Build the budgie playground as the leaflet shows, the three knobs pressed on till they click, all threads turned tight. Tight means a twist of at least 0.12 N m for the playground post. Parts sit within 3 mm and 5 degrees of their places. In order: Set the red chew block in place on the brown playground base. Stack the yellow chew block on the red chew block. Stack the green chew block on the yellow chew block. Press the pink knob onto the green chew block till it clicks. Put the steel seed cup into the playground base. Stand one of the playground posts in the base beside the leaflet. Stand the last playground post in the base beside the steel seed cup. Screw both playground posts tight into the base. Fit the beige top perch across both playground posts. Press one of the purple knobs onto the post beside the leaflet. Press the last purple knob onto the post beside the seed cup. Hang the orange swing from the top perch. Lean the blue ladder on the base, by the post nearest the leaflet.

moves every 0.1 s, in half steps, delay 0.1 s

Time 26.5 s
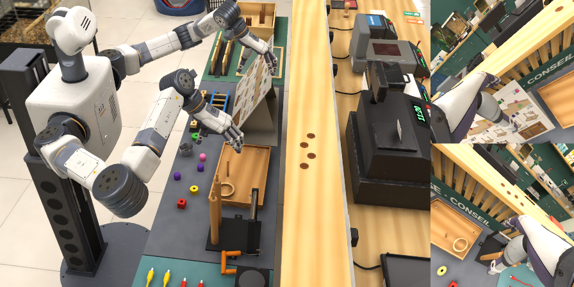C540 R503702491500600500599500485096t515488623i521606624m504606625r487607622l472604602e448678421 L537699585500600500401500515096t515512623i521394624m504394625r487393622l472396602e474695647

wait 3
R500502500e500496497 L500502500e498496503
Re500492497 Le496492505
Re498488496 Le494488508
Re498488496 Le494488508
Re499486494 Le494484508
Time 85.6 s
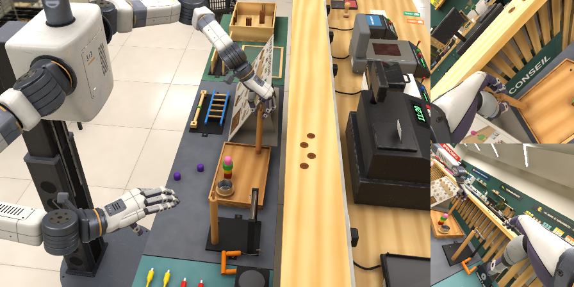C540 R465697420555577533566436540096t515488623i521606624m504606625r487607622l472604602e346669411 L539725557500600500406500535014t515467624i524438625m505438625r490457556l478459551e479664640

hold
hold
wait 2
Lt501484494i498510497m501507497
hold
Rr500499500
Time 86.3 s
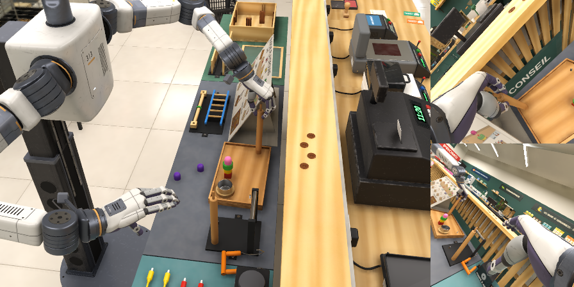C540 R465697420555577533566436540096t515488623i521606624m504606625r487607622l472604602e346669412 L539725557500600500406500535014t515467624i523438625m506438625r490457556l478459551e479664640

Ri501500500m501500500r500480501l501492504
Ri502500500r501448487l503463506
Ri502500500m502500500r502437457l507439486
Rr502457447l506445457
Rr502485460l505473453
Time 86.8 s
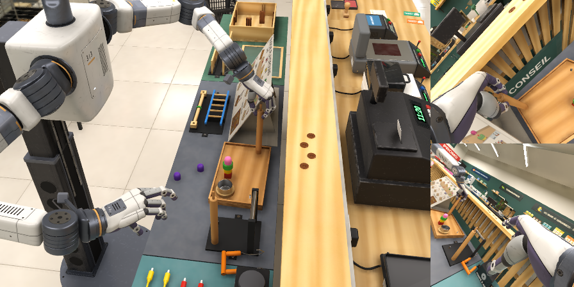C540 R465697420555577533566436540096t515488623i523605624m506606625r489545595l476552600e346669412 L539725557500600500406500535014t515467624i523438625m507438625r490457556l478459551e479664640

Rr501499486
Rr500500498l500501493
R502500501t500505501i501492501m500494500r500501497l500501497
R514504515494494505500t500512501i501485501m500488500
R529510532489488512500t500512501i500486501m500488500
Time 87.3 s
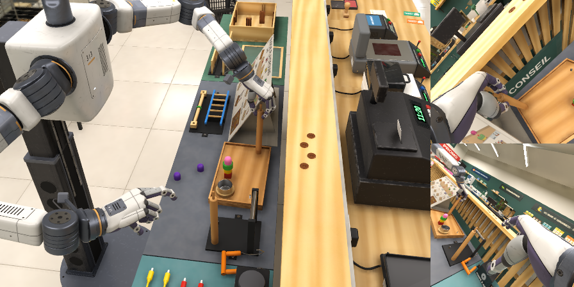C540 R466697421554578533566437541091t515493624i524597626m506600625r490540567l479539560e347669411 L539725557500600500406500535014t515467623i523438625m507438625r490457556l478459551e479664640

R551518553480480520500t500513500i500489500m500488500r500500499
R567522570474474525500t500512500i500489500m500488500
R581528585467468530500t500513500i500489500m500488500
R587530595465466534500t500513500i500489500m500488500
R590532597464464535500t500511500i500494500m500488500
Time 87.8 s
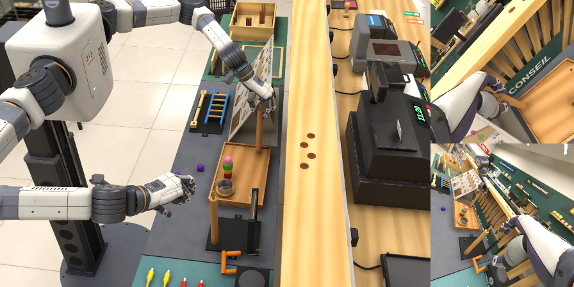C540 R480703437530592524565461565056t515511624i524580626m506583625r490540566l478539559e367657400 L539725557500600500406500535014t515467623i523438625m507438625r490457556l478459551e479664640

R588532596463464532500t500508500i500495500m500495500
R578532586467470528500t500502500i500496500m500495500e682454516
R563530572473476522500t500498500i500499500m500499500e654458530
R539528544484484515500t500504499i500496499m500496499
R516526519t500502500i500499500m500499500
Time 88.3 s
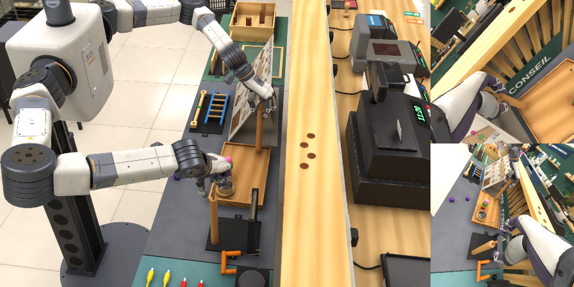C540 R499712458501600501549499587039t515519624i524573625m506573625r490540566l478539559e418644401 L539725557500600499406500535014t515467624i523438625m507438625r490457556l478459551e479664639

R500518503499498502500t500505499i500496499m500497499
R498506499t500499500i500501500m500501500
Rt500499500
Rm500501501
hold
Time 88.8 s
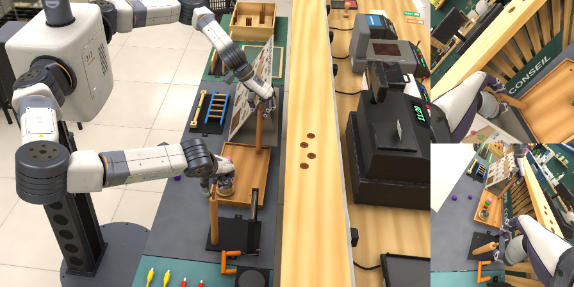C540 R499715458500600500548500588036t515521624i524572625m506573625r490540566l478539559e420645401 L539725557500600500406500535014t514467623i523438625m507438625r490457556l478459551e479664640

hold
hold
R500516500
R500534500
R498550499
R500554497
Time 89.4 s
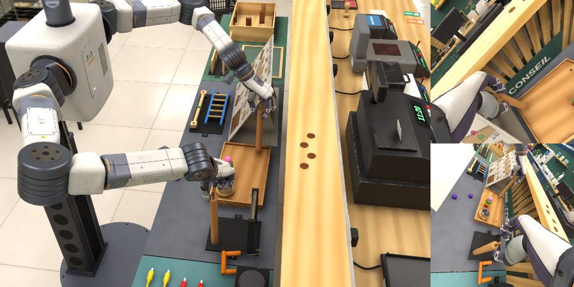C540 R499721458500600500548500588037t515521624i524573625m506573626r490540566l478539559e420647402 L539725557500600499406500535014t514467623i523438625m507438625r490457556l478459551e479664640

R500548497
R500538500t500505500i500495500m500493499
R500522500t500511500i500489500m500487499
Rt500511500i500489500m500488500
R500500500t500509500i500495500m500496500
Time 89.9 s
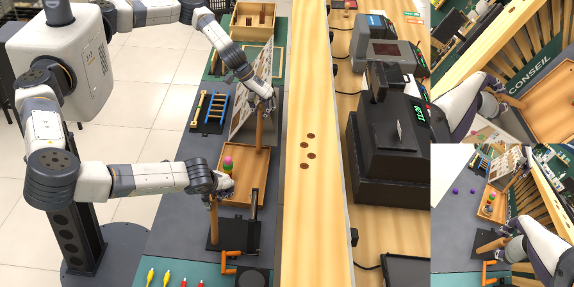C540 R499729458500600500548500588022t515528624i524566625m506564625r490540566l478539559e422650402 L539725557500600500406500535014t514467623i523438625m507438625r490457556l478459551e479664640

Rt500498500i500496500
Rt500504498i499498499m500496498r500500499
Rt501511496i499494498m500492497r500500497l501500497
Rt501510497i499497499m500495498
R500496500t501511497i499496499m500495498r500500497
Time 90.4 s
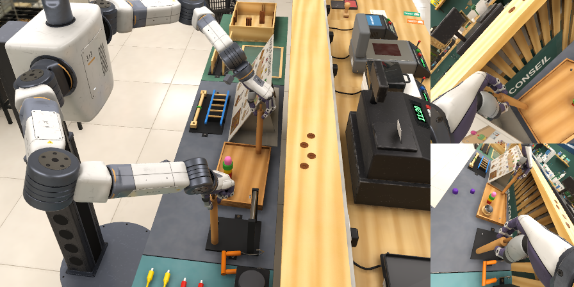C540 R499729458500600500548500588015t515530624i523561625m506561625r490540564l479539558e422650402 L539725557500600500406500535014t514467623i523438625m507438625r490457556l478459551e479664640

R500484500t501511497r500500497l501500498e496488499
R502470504t500512497i499495498m500494498l500500498e496480499 Lt502483495m499506498
R511458518r500500497l500500498
R527454538500498500500r500500497l500500498
R547466565500494500500 L500500500
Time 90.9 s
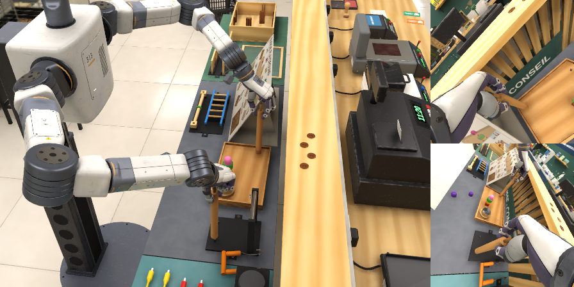C540 R500722460500600500548500588015t515531624i523561625m506561625r490540560l479539555e422647402 L539725557500600500406500535014t514467624i523438625m506438625r490457556l478459551e479665640

R563482587500492500500m499493497r500501497l500501498
R569494599499492502500e597488557
R572494601498492499500e598492566
R570494600498492499500t501514496i500494498m500492497r499501499l500501499e592498571
R565496596501492498500t501516495i499493498m500491497e582502574
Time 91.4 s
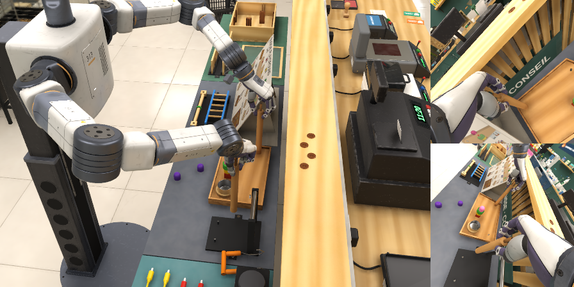C540 R518718485500600499541501591014t515531624i523561625m506561625r490541557l478541552e447645418 L539725557500600499406500535014t514467624i523438625m506438625r490457556l478459551e479664639

R558500586501494498500t501517494i499492498m500491496r499501499l500501499
R549504569501494498500m500490496r500502499
R531512543
R512520517t500511497i499495498m500493497
R502514501
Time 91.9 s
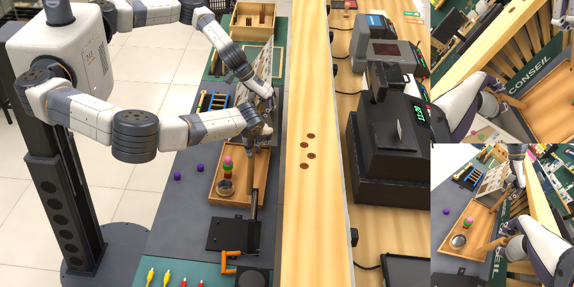C540 R528720500500600500537500593014t515532623i524561625m506561625r490543556l478542551e459647430 L539725557500600499406500535014t514467624i523438625m506438625r490457556l478459551e479664639

hold
hold
hold
R500500500
hold
hold
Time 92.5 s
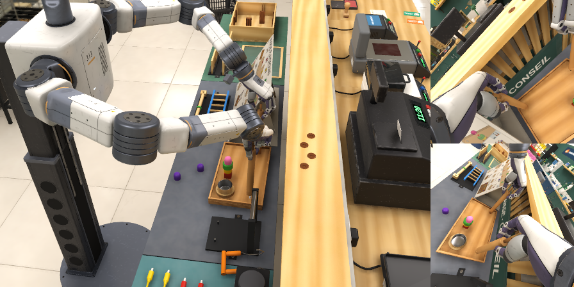C540 R528721500500600500538500593015t515531624i523560625m506561625r490543556l478542551e460648430 L539725557500600500406500535014t514467624i523438625m506438625r490457556l478459551e479664640

R502502501
R504504501
R504504501
hold
R500502500
R500506500
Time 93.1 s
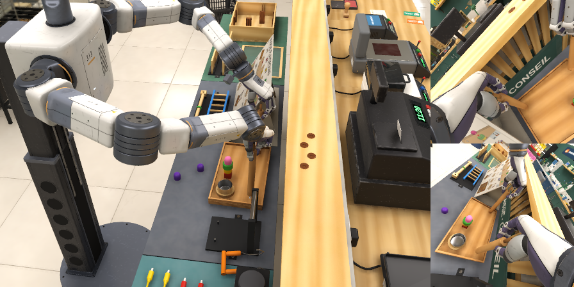C540 R529722500500600500538500593015t515531624i523560625m506561625r490543556l478542551e460649431 L539725557500600500406500535014t514467624i523438625m506438625r490457556l478459551e479664640

R500510500
R500510500
R499508502 Li498511496
R496508502
R494510501
